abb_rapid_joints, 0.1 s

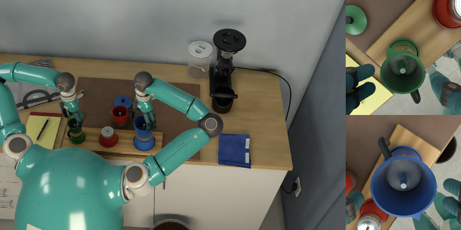R joints 130 75 -67 120 -61 100 33, 391 -161 189, 0 0 -100, -70 -71 0, 91, tips 0 -54 145, 12 53 147, -12 54 147. L joints 128 71 -65 132 -60 95 -33, 333 132 153, -1 1 -100, -58 -82 0, 64, tips 0 41 146, 12 -40 147, -12 -40 147. Torso joints 381. Base. Camera -628 -481 1551, 61 12 -78, 24 -97 4
T_ROB_R: MoveAbsJ [130.0,75.1,-67.3,120.0,-60.7,99.9,32.8], vmax, fine, tool0;
T_ROB_R: g_MoveTo 90.6;
T_ROB_R: Set_thumb [0.0,-54.3,145.1];
T_ROB_R: Set_index [11.5,53.2,146.5];
T_ROB_R: Set_middle [-11.5,53.5,146.6];
T_ROB_L: MoveAbsJ [127.8,71.3,-64.8,132.0,-60.0,94.9,-32.7], vmax, fine, tool0;
T_ROB_L: g_MoveTo 64.4;
T_ROB_L: Set_thumb [0.0,41.3,145.9];
T_ROB_L: Set_index [11.5,-40.4,146.8];
T_ROB_L: Set_middle [-11.5,-40.1,146.6];
Set_torso [380.8];
Set_base [0.0,0.0,0.0];

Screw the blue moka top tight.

T_ROB_R: MoveAbsJ [126.8,74.3,-62.9,120.2,-61.7,101.9,6.1], vmax, fine, tool0;
T_ROB_R: g_MoveTo 90.3;
T_ROB_R: Set_thumb [0.0,-54.1,145.1];
T_ROB_R: Set_index [11.5,52.9,146.5];
T_ROB_R: Set_middle [-11.5,53.9,146.5];
T_ROB_L: MoveAbsJ [130.5,72.5,-68.2,132.0,-59.3,93.0,-5.2], vmax, fine, tool0;
T_ROB_L: g_MoveTo 64.5;
T_ROB_L: Set_thumb [0.0,41.8,145.7];
T_ROB_L: Set_index [11.5,-40.3,146.9];
T_ROB_L: Set_middle [-11.5,-40.0,146.7];
